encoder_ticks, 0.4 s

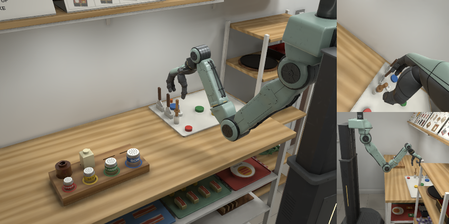R joints -15 28 115 -2 -106 2, 643 165 182, 0 0 -100, 98 21 0, 69, tips 20 12 148, 31 100 150, 8 100 150, -13 48 80. Torso joints 638. Base. Camera -670 796 928, 79 -35 -51, -40 -92 2
1877,2368,3354,2027,845,2073,69,20,12,148,31,100,150,8,100,150,-13,48,80,638,0,0,2048

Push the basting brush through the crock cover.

1874,2354,3350,2020,865,2075,69,20,12,148,31,100,150,8,100,150,-13,48,79,638,0,0,2048
